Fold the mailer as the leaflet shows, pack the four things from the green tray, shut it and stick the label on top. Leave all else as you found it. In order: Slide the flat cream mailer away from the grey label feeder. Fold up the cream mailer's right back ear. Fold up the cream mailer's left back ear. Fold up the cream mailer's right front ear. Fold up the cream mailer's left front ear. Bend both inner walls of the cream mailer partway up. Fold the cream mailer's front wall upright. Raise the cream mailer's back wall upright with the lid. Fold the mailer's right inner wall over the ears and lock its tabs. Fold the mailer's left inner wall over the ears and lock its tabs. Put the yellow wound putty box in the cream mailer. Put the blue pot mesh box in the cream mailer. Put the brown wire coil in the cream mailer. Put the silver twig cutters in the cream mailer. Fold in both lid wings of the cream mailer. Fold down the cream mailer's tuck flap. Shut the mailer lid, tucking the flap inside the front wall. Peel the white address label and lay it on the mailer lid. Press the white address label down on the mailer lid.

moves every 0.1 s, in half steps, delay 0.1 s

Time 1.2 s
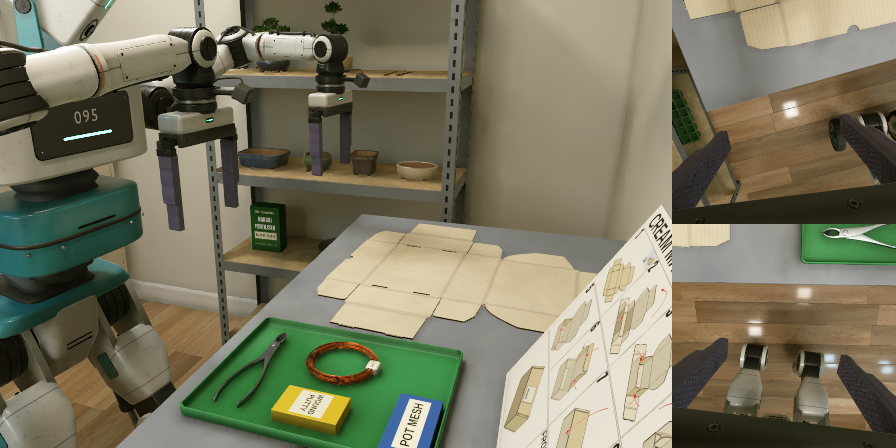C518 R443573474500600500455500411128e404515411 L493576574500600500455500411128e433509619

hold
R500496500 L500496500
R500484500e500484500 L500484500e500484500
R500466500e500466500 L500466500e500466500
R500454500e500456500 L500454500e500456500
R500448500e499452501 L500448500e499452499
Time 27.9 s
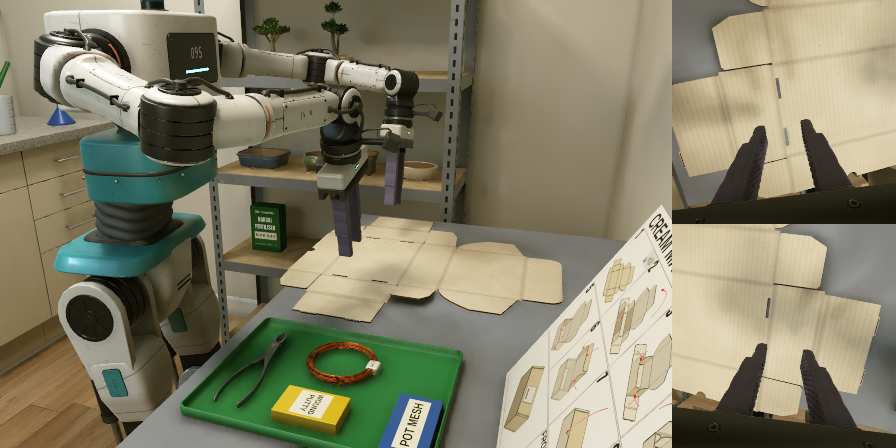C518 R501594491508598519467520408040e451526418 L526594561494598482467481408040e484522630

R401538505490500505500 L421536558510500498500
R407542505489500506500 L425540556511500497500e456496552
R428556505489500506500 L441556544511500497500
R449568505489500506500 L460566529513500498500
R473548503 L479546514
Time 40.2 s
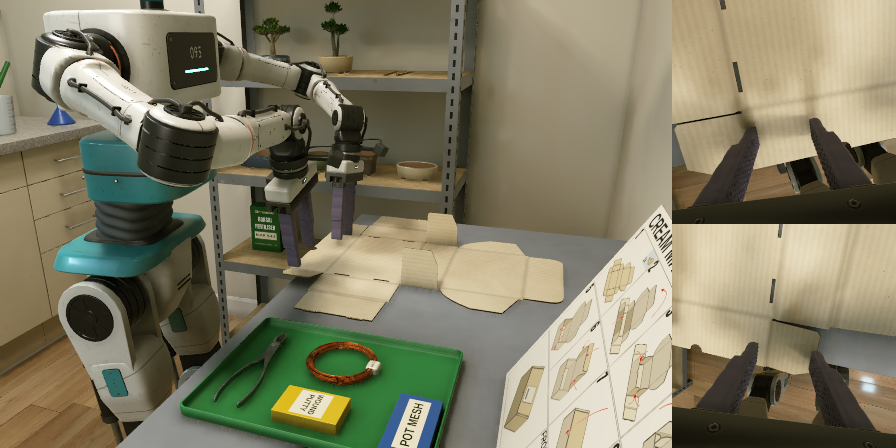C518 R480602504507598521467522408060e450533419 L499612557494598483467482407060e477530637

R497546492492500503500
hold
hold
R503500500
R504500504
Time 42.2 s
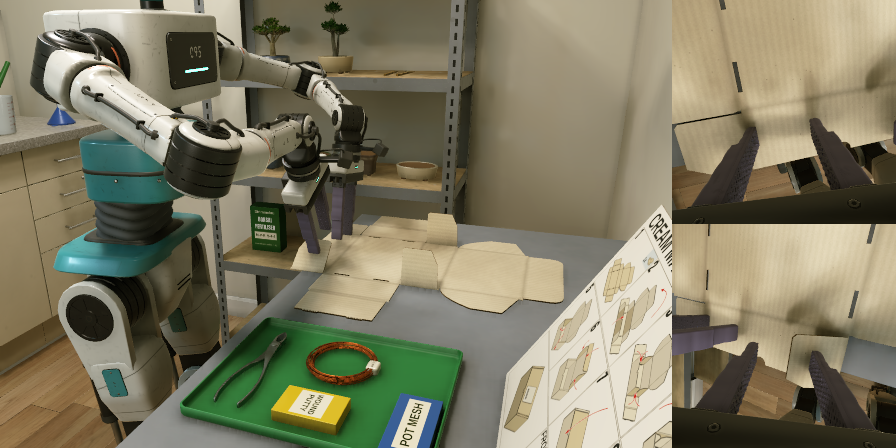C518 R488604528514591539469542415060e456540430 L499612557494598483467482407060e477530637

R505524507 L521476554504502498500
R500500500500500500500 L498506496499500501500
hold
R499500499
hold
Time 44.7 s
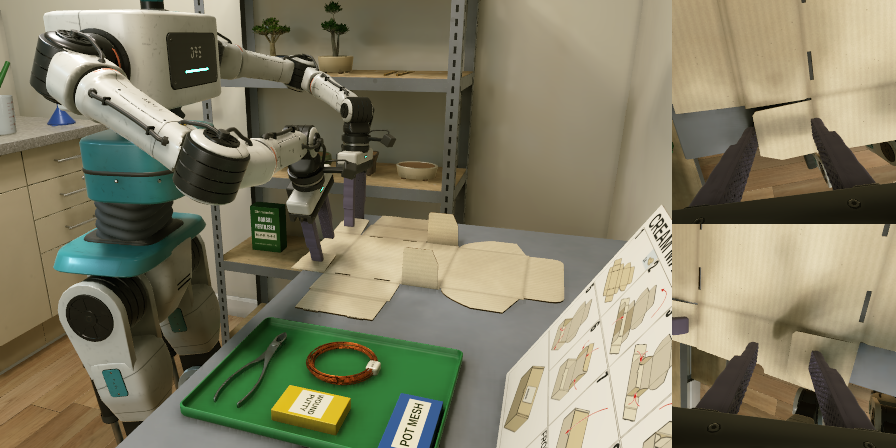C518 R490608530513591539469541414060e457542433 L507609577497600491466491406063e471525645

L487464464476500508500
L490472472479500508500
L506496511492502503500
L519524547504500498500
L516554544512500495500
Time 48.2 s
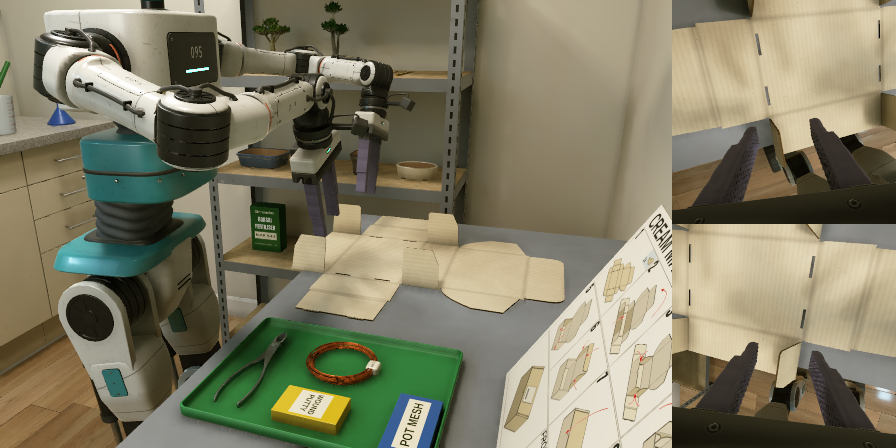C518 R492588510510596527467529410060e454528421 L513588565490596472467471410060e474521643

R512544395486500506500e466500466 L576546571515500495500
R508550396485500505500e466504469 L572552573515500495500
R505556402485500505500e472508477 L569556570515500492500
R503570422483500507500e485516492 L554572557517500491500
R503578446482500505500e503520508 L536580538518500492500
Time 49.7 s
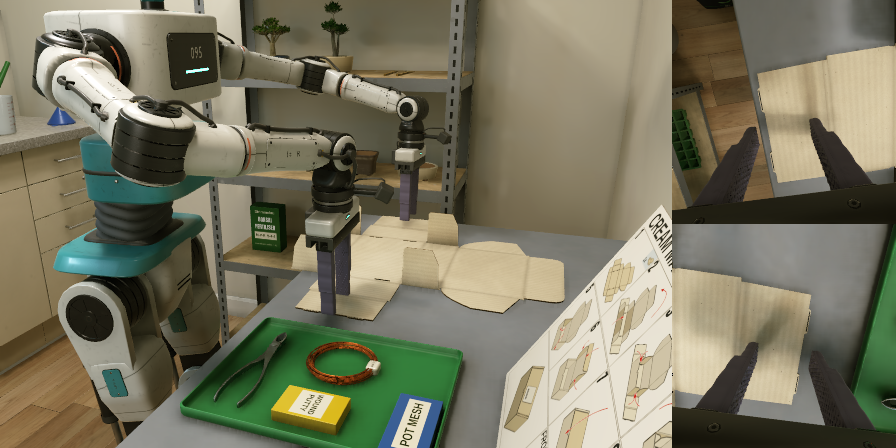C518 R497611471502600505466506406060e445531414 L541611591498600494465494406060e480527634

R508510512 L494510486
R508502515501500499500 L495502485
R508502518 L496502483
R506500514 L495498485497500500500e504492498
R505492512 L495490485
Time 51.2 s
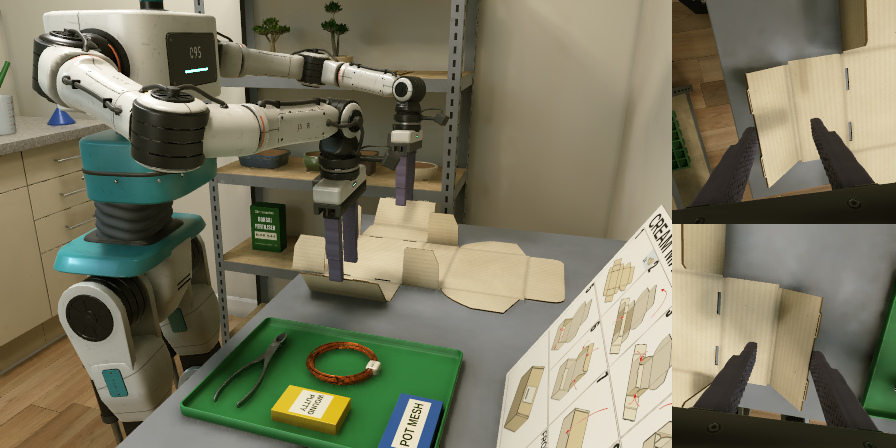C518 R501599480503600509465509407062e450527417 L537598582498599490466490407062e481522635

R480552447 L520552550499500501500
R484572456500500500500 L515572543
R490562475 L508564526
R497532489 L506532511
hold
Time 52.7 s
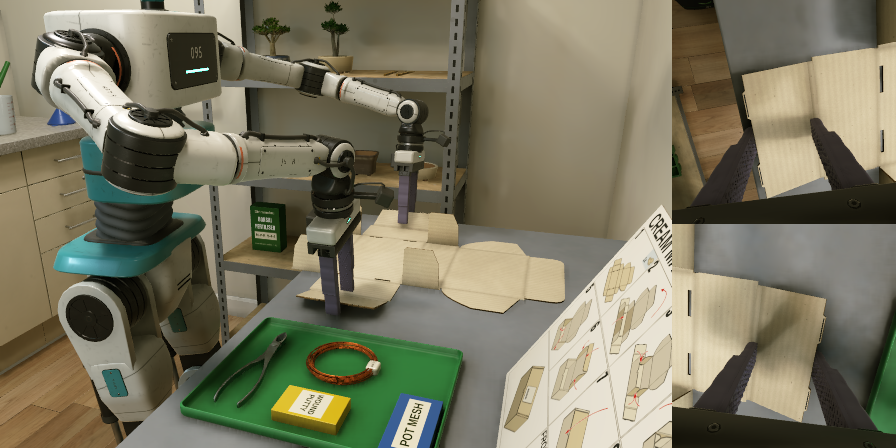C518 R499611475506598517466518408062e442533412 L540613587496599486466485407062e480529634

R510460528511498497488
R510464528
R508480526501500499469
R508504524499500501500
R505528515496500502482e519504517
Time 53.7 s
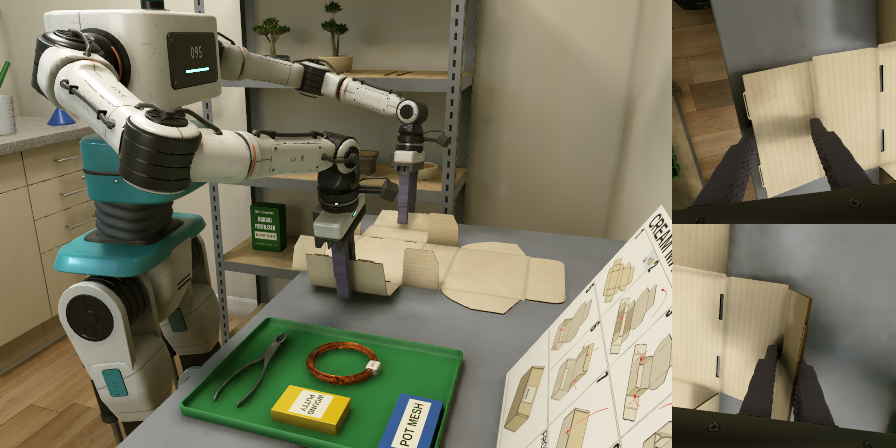C518 R502611482507598520467521408016e446533415 L539613587495599485466484407061e480529634

R500500500500500500484
hold
hold
hold
hold
hold
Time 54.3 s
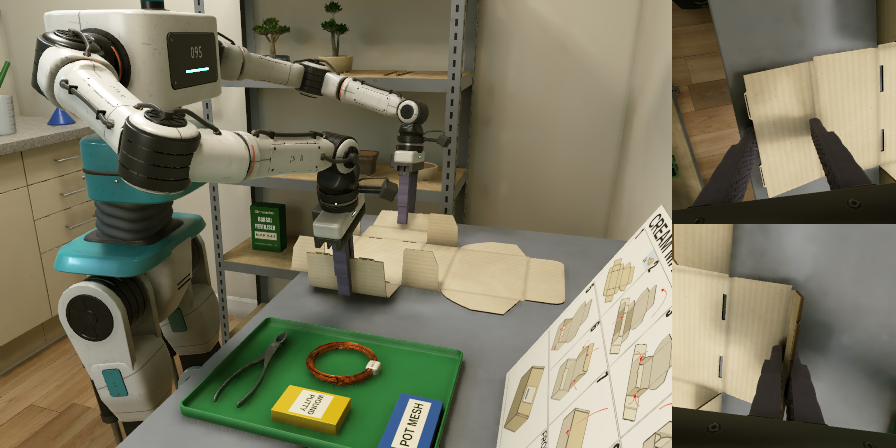C518 R502611483507598520467521408004e446533415 L539613586495599485466484407060e480529634

R500502500 L499494499496500502500
L497482494489500503500
L497470489486500504500
L495464485488500505500e499484507
L493464478492500503489
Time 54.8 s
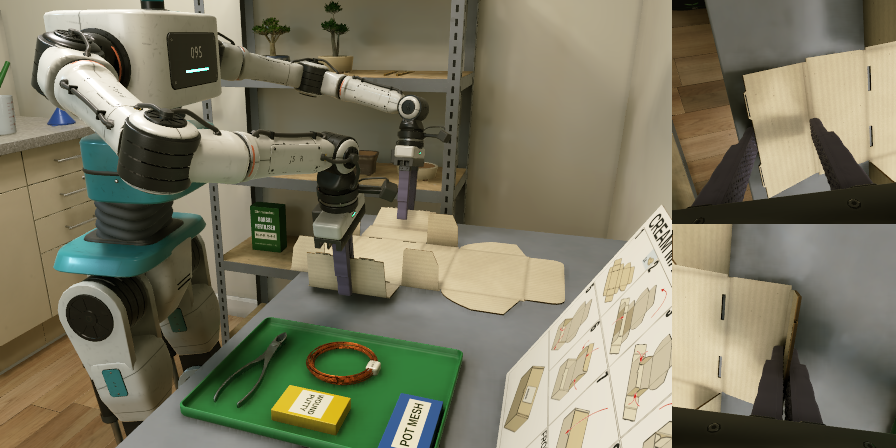C518 R502611482507598520467521408003e446533415 L539609585493597478467477409061e479528636

L489468474
L489482474500500500469
L492506479503500500500
L496530486504500498485
L498548496507500498500
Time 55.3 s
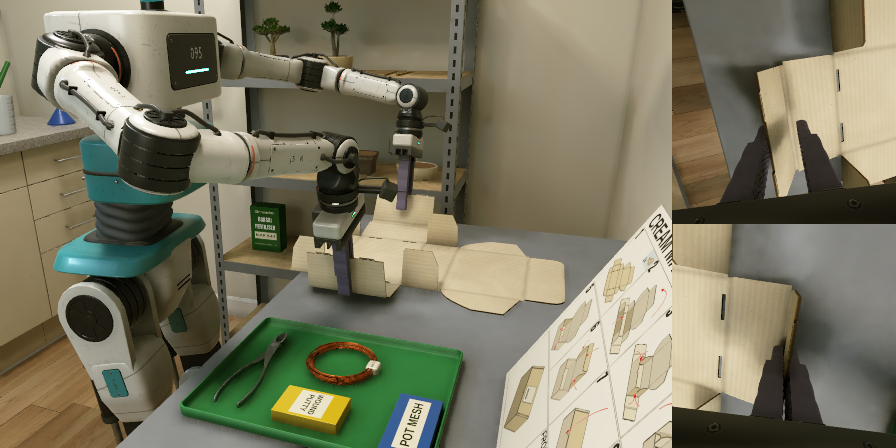C518 R502611482507598520467521408003e446534415 L536603579492597476467475409030e480526636

L500544500
L501526501503502500500
hold
L500502500
L500502500500500500484
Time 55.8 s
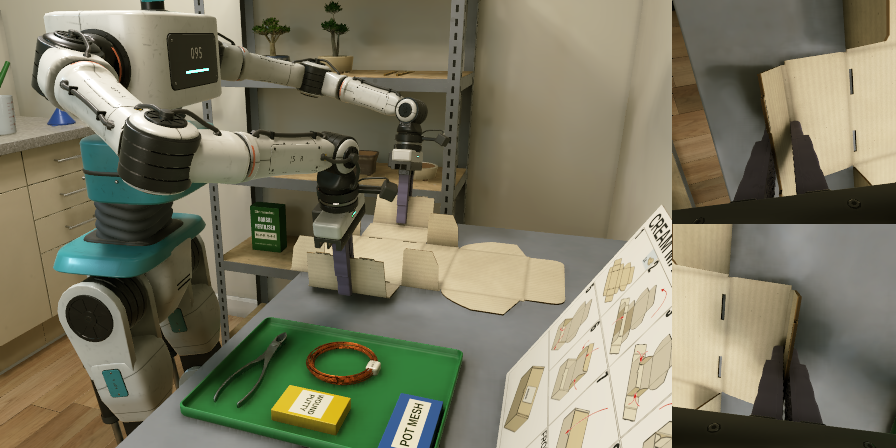C518 R502611483507598520467521408003e446534415 L536611579493598480466478408016e480528634

hold
hold
hold
hold
hold
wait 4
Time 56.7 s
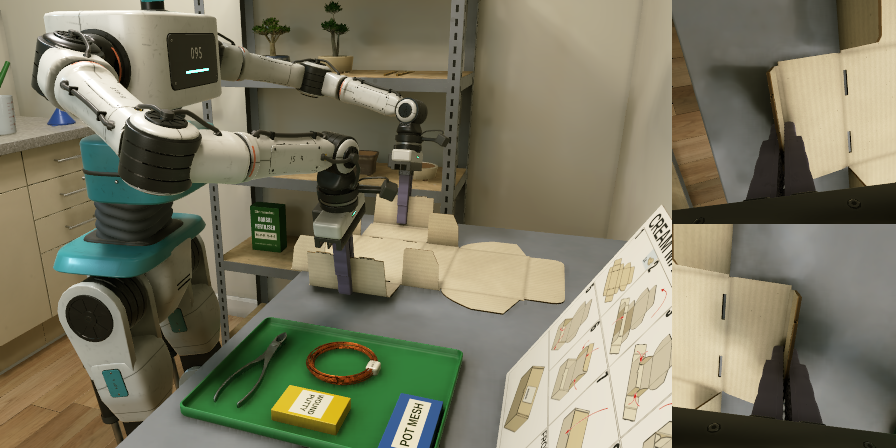C518 R502611483507598521467522408003e446534415 L536611578492597479466477409003e480529634

hold
hold
R493502483 L494500497
R489502474 L488500486504498498500
R486502468 L486500482
R487500469499500501500 L488500481
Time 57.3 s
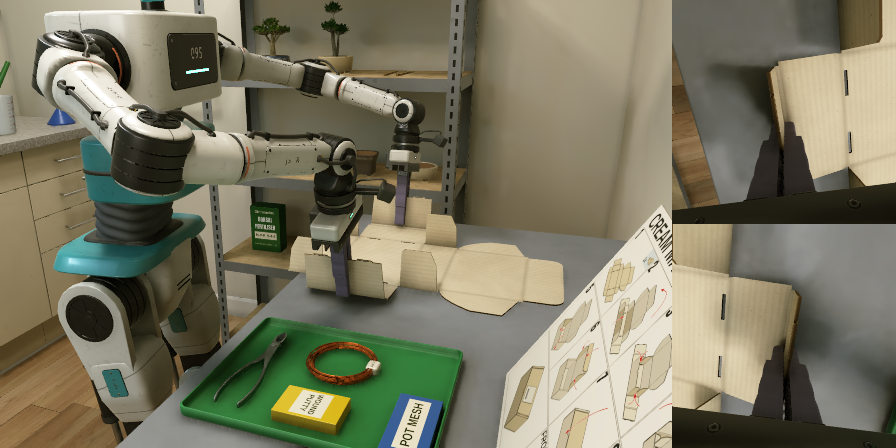C518 R501611481507598521467522408003e444534414 L535611576493597479467478408002e480529634

R495498485 L491498483
R501492501 L494492486501500499500
R505482512 L495482488
R507472517500500500500 L493472483
R508462521499500501500 L493462478500500500500
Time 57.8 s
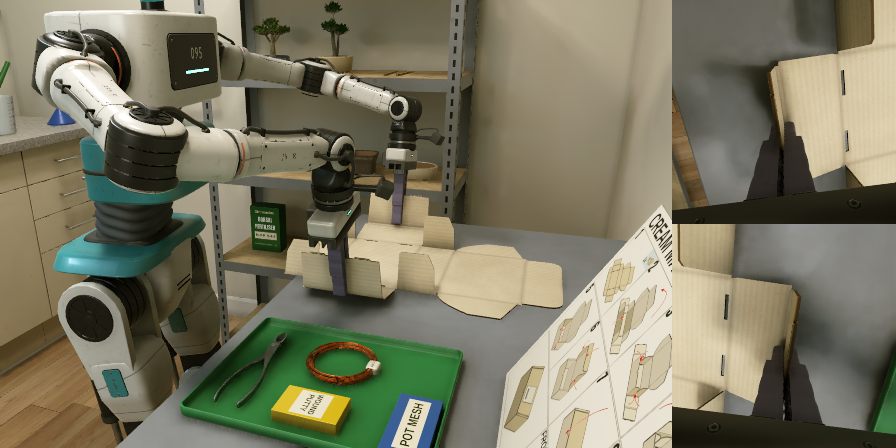C518 R499608478506598519467520408003e443532412 L532608573494598481467480408002e481528633

R510454525496500502500 L492456474504500498500
R512448535492500503500 L488450465508502497500e515470487
R513446542488500505500e555470547 L485446457512502495500
R518452551486500504500e559466556 L482450449512502495500
R521460560488500505500 L480460442512500495500
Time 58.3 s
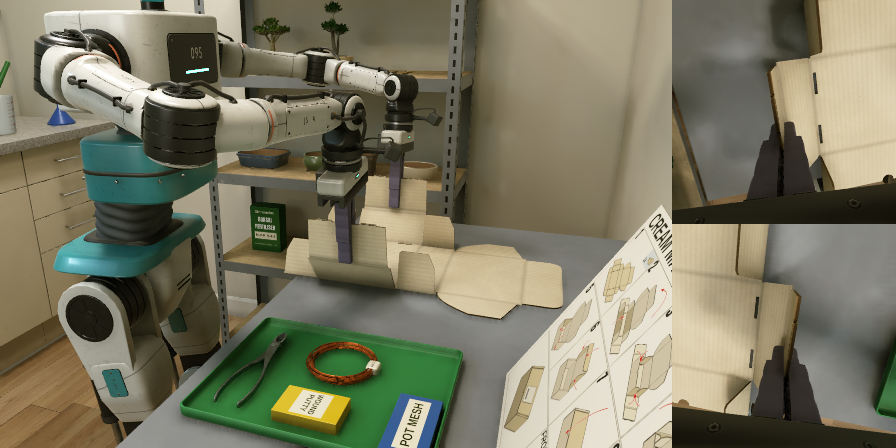C518 R502595486503599510467510406002e452527419 L530595565497599490467490406002e484522630

R521476560488500505500 L479476440512500495500
R518488549490500502500 L483488450510502495500
R500500500501500499500 L500500500497502500500
R483508450512500495500 L517508550486500504500
R475522429522500493500 L523524570478500507500
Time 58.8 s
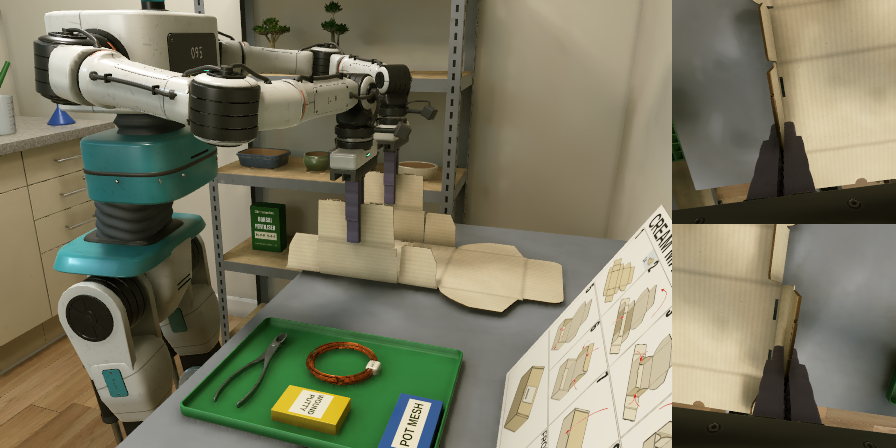C518 R505592494501600503467504406002e463523432 L527591557499600496467496406002e489519622

R475532435524500492540 L523534564476500508540
R485524460515500495540 L515524540485500505540
R496508486504502498540 L505508515496500502540
R500500497499502501540 L503500503501500499540
R500500500499500501538 L501500499501500499528
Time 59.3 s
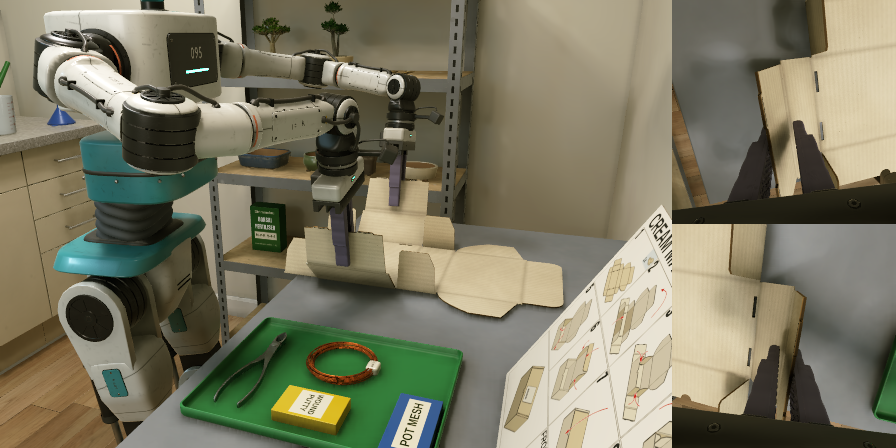C518 R501596483506598517467518407022e447528415 L531596568494598482467481407033e482523633

hold
hold
hold
hold
hold
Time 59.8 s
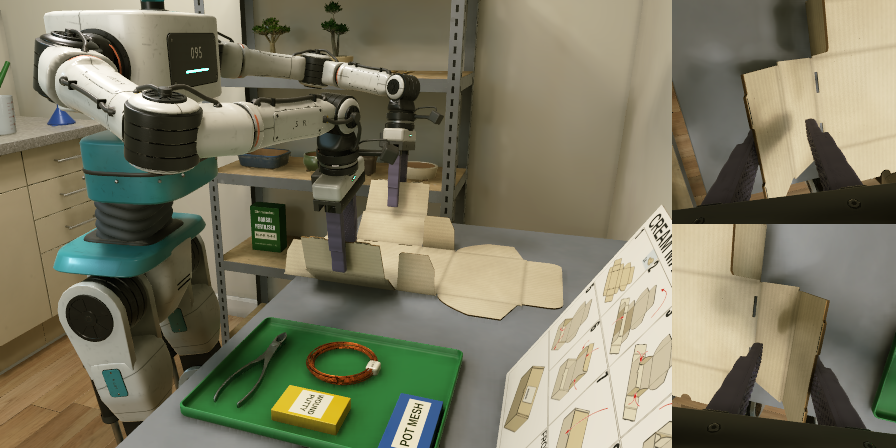C518 R501596483506598517467518407050e448528415 L531596568495598483467482407050e482523633

R499494499500500500505 L500492503499500501505
R495458488504500498500 L504458514497500503500
R490420475506500497505e473460467 L508422526494502503460
R485410478503494494500 L508412521493508499460
R483424495498486493500 L503424506496514496460e495470509
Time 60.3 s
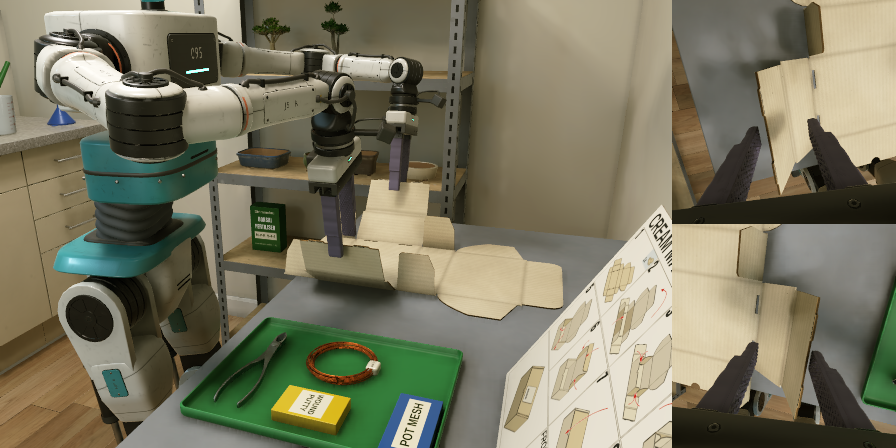C518 R500585479508598519468520407060e445523411 L532585572494598480466479408056e481520635

R482458514495476490500 L498456490497522494460e501480501
R479488527491470486500 L496486478494530492460e501496499
R476502532489468485500 L494500471492534490471e503506494
R478500534491468483500 L496500469492534490500e503502494
R475506531492468485500 L491506471492534490500
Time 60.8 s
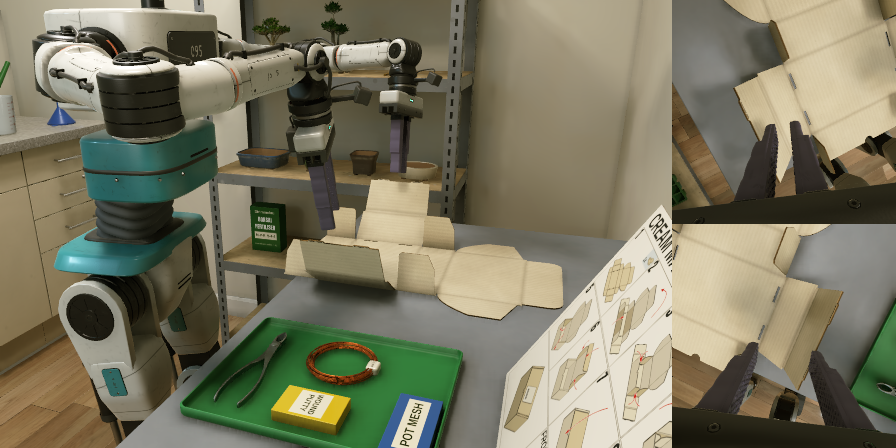C518 R495577484514598516491517402059e444518410 L532577568495597476445477419016e481516636

R477504531492468485500 L493504469494534489500
R478502534491468483500 L493502469494534489500
R476502535491468483500 L493504469492534490500
R479504535492468485500 L494508471492534490500
R482506538492468485500 L496510469492534490500
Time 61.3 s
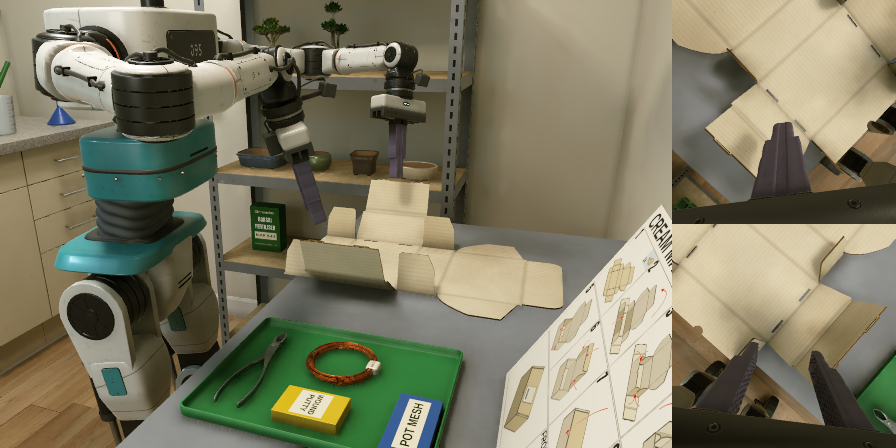C518 R487578494526596513526506404059e447518413 L529578559496596471418480446000e482518634

R484512542491468483500 L496514469492534490500
R485516546491468483500 L496518469492534490500
R491524551492468485500 L496524469492532490500
R496532558493468483500 L497530468492532490500
R502538564493468483500 L500538467492534490500e509514484
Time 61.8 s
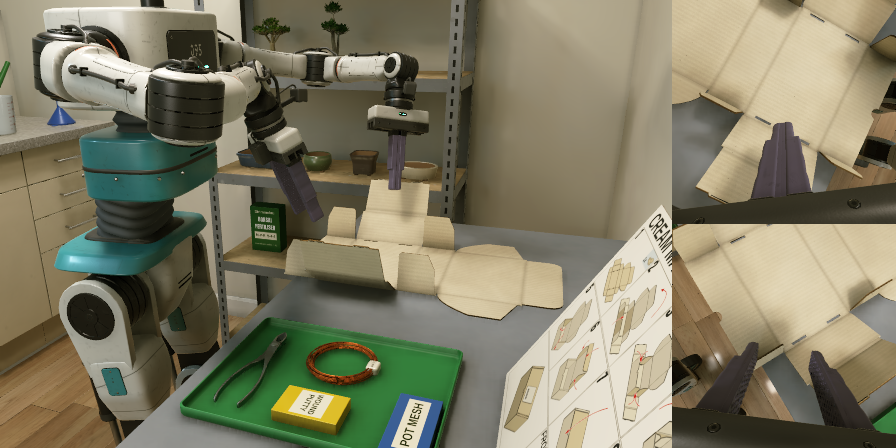C518 R484582505535592515552494415059e454521420 L528582551494594466405484473000e483522631

R503542568493468483500 L501546469492534490500
R505544569493468483500e532524554 L501548469492534490500
R505544569493468483500e528520555 L500550467492534490500
R503546568493468483500e524522557 L498550466492534490500
R503544568493466483500e520524556 L500550467492534490500
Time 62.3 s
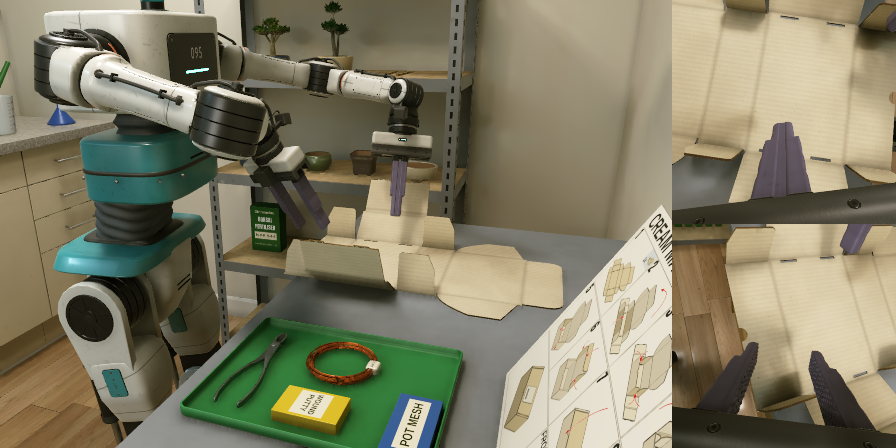C518 R485595525545587521574477437059e463528435 L528596541490592462401493509000e486528625

R503544568493466483500e516526557 L500550467491534492500
R504544571493468483500e516522557 L500546470491530492500
R504544571493468483500 L500528482495518493500
R502542564492470485500
R501524538495482490500
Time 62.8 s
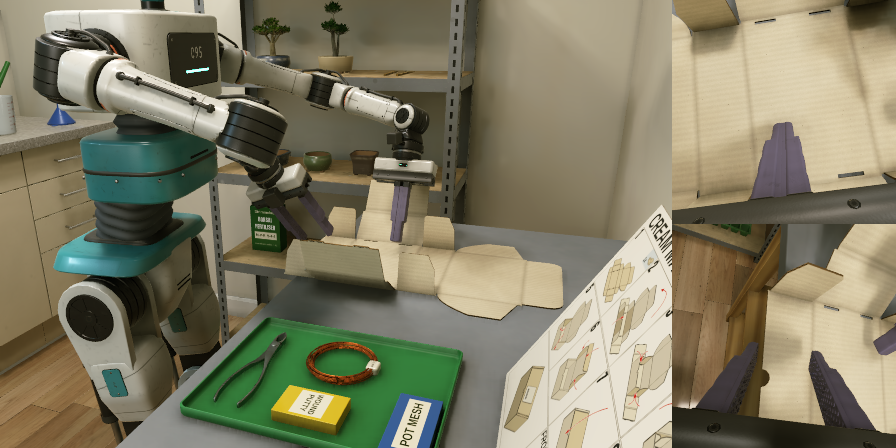C518 R486607544550581530585460465059e468534451 L528607534486590459406501534000e488535617

R499506513500494497500
L500500500500500500500
R500500500
R503502500 L500504500
R514512502 L498520496
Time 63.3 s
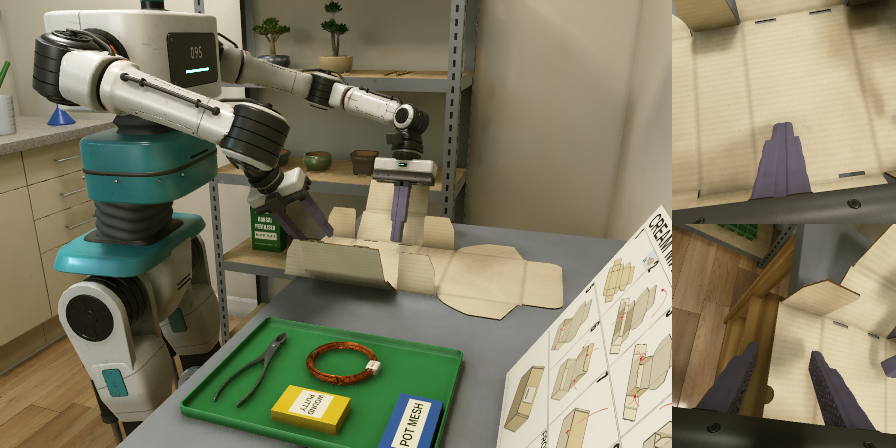C518 R486609547551580532585458470059e468536455 L528607534486590459406501534000e488535617

R524522503 L498536493
R527526506 L494540500
R526522504 L492532509
R518508500 L492520509
R514492496
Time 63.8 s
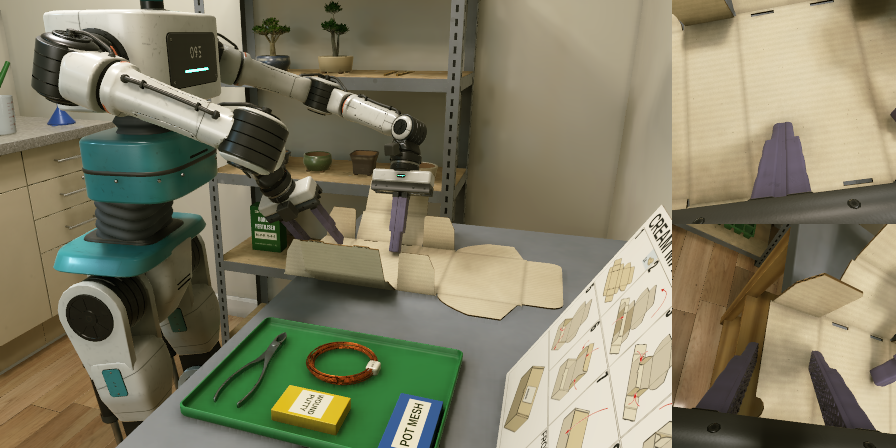C518 R492614548551580532585458470059e468538456 L528612534487590458406502533000e487538616

R511478497 L492522509
R508468497
R512458495e508468491
R518454492500500500489e508462491
R522454490
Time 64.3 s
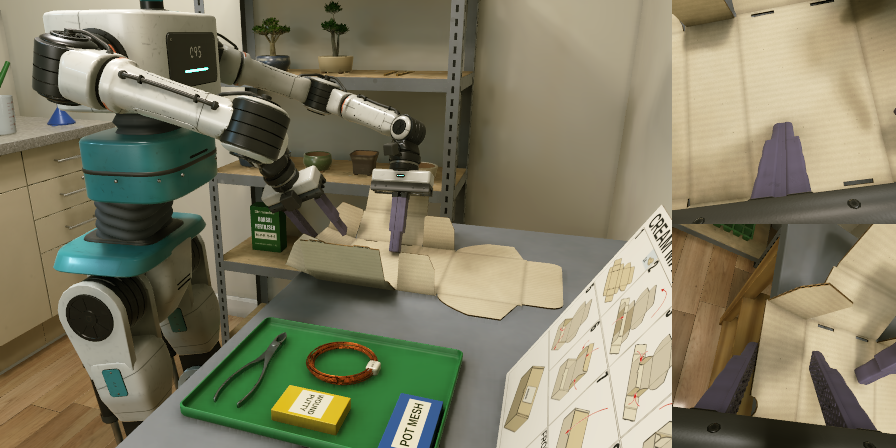C518 R493608548550580532586458470061e469533454 L528612534488590458406503533000e487538617

R525460490502502504474
R528472490505502512500
R532482488507500519484
R531496493508500521500
R528504496507502519500
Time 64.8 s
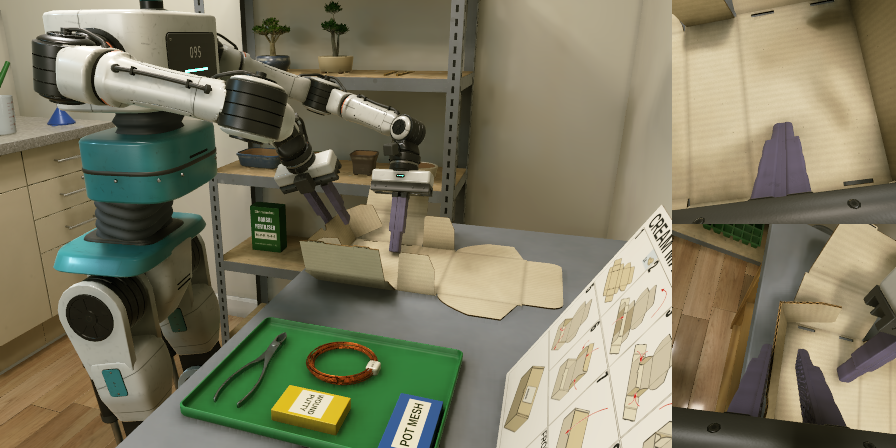C518 R499599546540584536590470469028e469526449 L528612534488590458406503533000e487538617

R527508497507502519500
R525512499507500519490
R524522503510500525500
R523530507510500528481
R510522509507500519500e500512508
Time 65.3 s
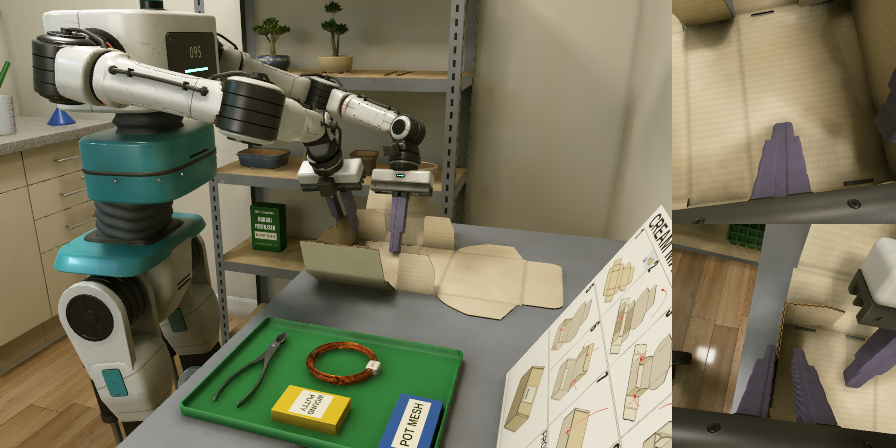C518 R504603546522588542594493467010e469526447 L528612534488590458406503533000e487538617

R503510506e502500504 L492522509
hold
hold
R502510504
L496516507504500504540
